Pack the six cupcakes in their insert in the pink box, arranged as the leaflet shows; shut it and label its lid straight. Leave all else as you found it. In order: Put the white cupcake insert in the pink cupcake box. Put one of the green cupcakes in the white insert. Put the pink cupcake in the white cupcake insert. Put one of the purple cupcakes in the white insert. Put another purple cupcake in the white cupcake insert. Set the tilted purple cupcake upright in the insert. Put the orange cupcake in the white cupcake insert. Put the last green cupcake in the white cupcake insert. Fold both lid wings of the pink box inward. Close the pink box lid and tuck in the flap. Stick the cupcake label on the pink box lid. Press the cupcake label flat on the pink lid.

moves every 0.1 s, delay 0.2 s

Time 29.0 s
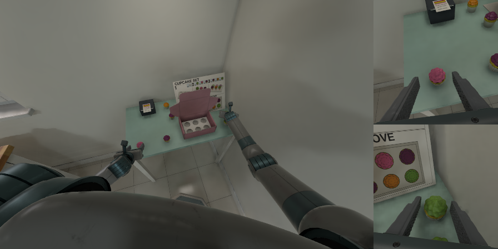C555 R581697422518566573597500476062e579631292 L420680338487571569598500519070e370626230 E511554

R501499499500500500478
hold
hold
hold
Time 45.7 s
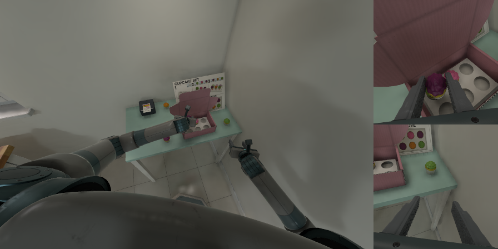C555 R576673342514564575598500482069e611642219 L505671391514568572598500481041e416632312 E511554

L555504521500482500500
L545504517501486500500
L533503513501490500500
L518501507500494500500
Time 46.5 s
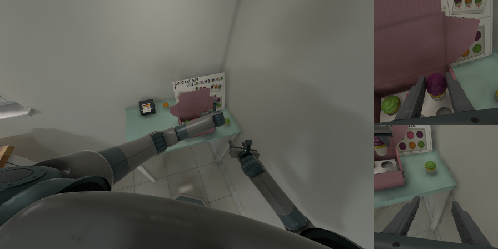C555 R576673342514564575598500482069e610642219 L533674402490568573599500513041e462629317 E511554

hold
hold
hold
L498499500
L497499501
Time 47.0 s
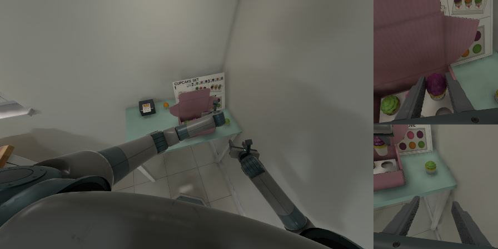C555 R576673342514564575598500482069e611642219 L533674402490568573599500513041e462629317 E511554

hold
hold
L499498499
hold
hold
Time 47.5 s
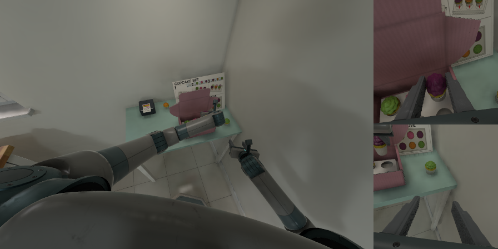C555 R576673342514564575598500482069e611642219 L533673403490568573599500513041e462629317 E511554

L497512502500502500500
L495526505500503500500
L494539506500503500500
L495542505
L497538502500502499500
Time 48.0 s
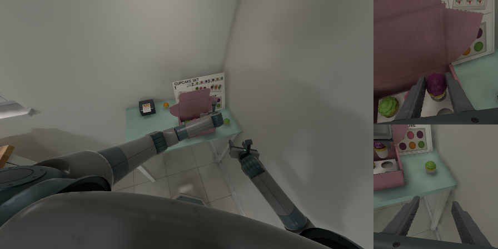C555 R576673342514564575598500482069e611642219 L532680404492568573599501511041e462630317 E511554

L498531499
L498525498
L498521499500500500512
L498515498500500500500
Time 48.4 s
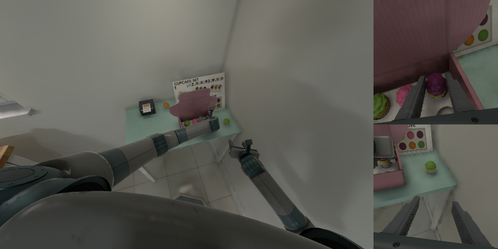C555 R576673342514564575598500482069e611642219 L532691405493568573600500509042e462631315 E511554

hold
hold
hold
hold
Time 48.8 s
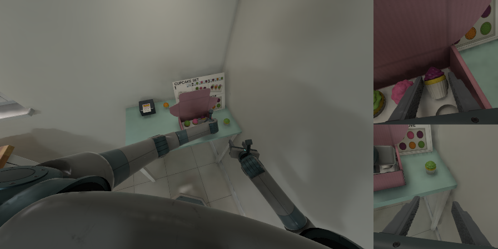C555 R576673342514564575598500482069e611642219 L531696405493567574600500509053e464631313 E511554

L500485490
L501471481
L502454475
L498446474
L486448471499499500500
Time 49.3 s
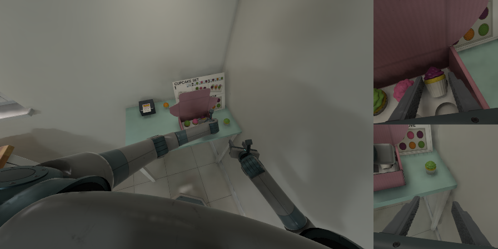C555 R576673342514564575598500482069e611642219 L532692402493567574600500509053e462632313 E511554

L469459468498498500500
L453473464497497500500e457514489
L442484462497496500506
L436493460496495500500
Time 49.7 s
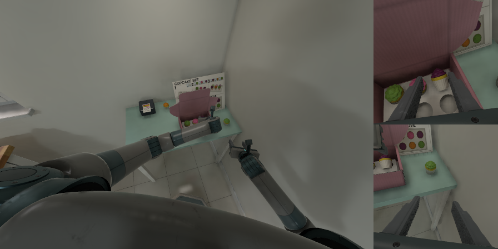C555 R576673342513564575598500482069e611642219 L529676393493568573600499509053e454634313 E511554

L433497460495495499504
L433501460494495499500
L433503461493495500504
L433505461492494500500
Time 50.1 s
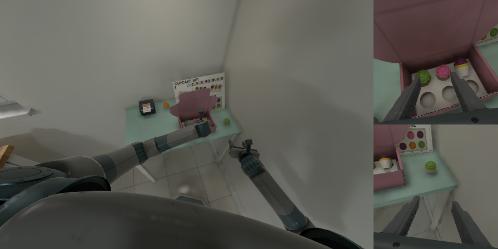C555 R576673342514564576598500482069e611642219 L510672381491571570599499513063e436639307 E511554

L433506460492494500503
L432507461492494499500
L434508462492495499500e444497469
L440510467493496499500
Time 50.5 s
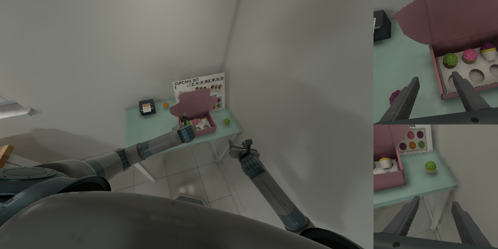C555 R576673342514564575598500482069e611642219 L486674366488577562598499520070e413641297 E511554

L451512474495497500500
L468509484497498500500
L484505492
hold
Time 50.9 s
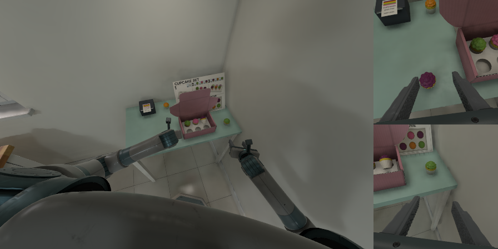C555 R577673342514564576598500482069e611642220 L467677357487582556597499524070e398639288 E511554

hold
hold
hold
hold
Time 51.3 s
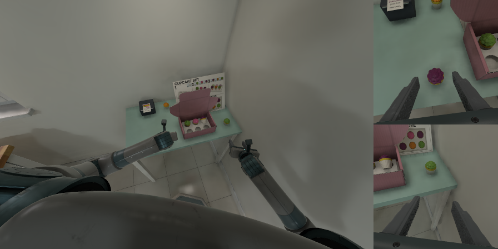C555 R576673342514564575598500482069e611642219 L465678355487582555597500524070e396638287 E511554

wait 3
L498510504
L495522510500500500496
L493531514
L494533516500500500497
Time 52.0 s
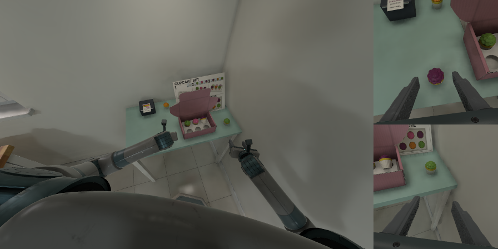C555 R576673342514564575598500482069e611642219 L465680356486582555597500524070e396638287 E511554

L495532515
L496530514
L496526513
L497520511
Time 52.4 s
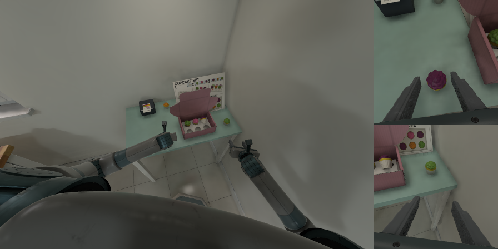C555 R576673342514564575598500482069e611642219 L463691362486582555597500525064e396638287 E511554

L498512507
L498506503
hold
L499500499500500500477
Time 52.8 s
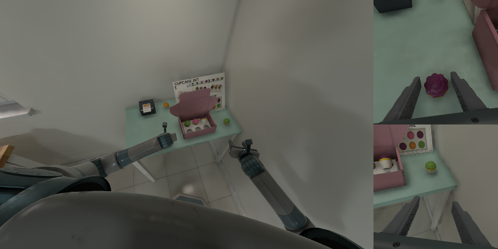C555 R576673342514564575598500482069e611642219 L462697365486582555597500525064e397639287 E511554

hold
hold
hold
hold
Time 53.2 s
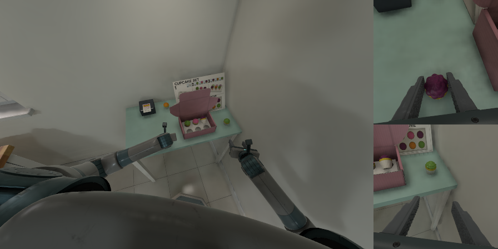C555 R576673342514564575598500482069e611642219 L462698365486582555597500524045e397638287 E511554

hold
L500484500
L502468501
L512456504500501500500
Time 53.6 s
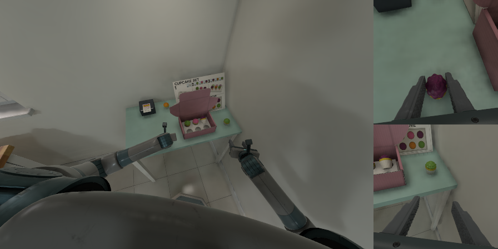C555 R576673342514564575598500482069e611642219 L462697365486583555597500524042e397638287 E511554

L526455507500502500500e521500522
L540458513500503500500e536503527
L549463517
L555468521500502500500
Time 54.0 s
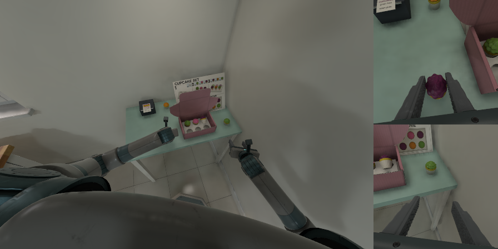C555 R577673342514564575598500482069e612642219 L467685367487582555597500523042e398637292 E511554

L558475522
L559483523
L559491522
L551496519
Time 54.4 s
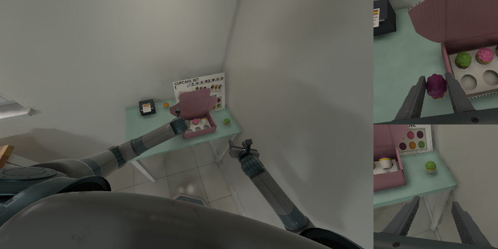C555 R576673342514564575598500482069e611642219 L484675374488583555598500521042e414638302 E511554

L541498514
L525499508
hold
hold
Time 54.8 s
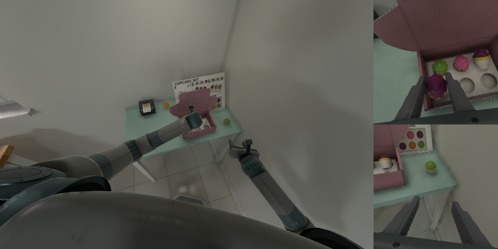C555 R576673342514564575598500482069e611642219 L500674380488583555598500521042e431637309 E511554

L500499499
hold
hold
L500513500500499500500
